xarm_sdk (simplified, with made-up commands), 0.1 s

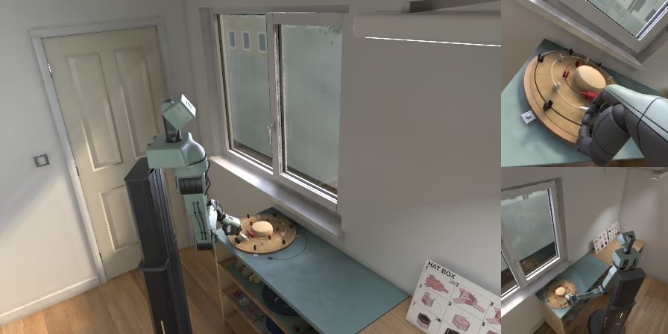R 152 527 46, -7 5 -100, 98 20 -6, 0, tips 23 44 129, 25 65 131, 8 54 76, -13 52 67. Base. Camera 434 -1442 1381, -7 91 -41, 100 5 -6
arm.set_servo_cartesian([152.5, 526.6, 46.2, -176.7, -3.7, 101.5])
arm.set_gripper_position(0)
arm.move_thumb(22.8, 43.7, 129.1)
arm.move_index(25.2, 64.7, 131.2)
arm.move_middle(8.2, 53.9, 76.1)
arm.move_ring(-13.4, 52.2, 67.1)
base.move(0.0, 0.0, 0.0)

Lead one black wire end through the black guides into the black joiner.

arm.set_servo_cartesian([152.5, 526.8, 39.0, -176.9, -3.7, 101.3])
arm.move_thumb(25.6, 57.7, 123.1)
arm.move_index(28.9, 46.8, 117.2)
arm.move_middle(8.2, 54.3, 76.6)
arm.move_ring(-13.4, 52.3, 67.0)
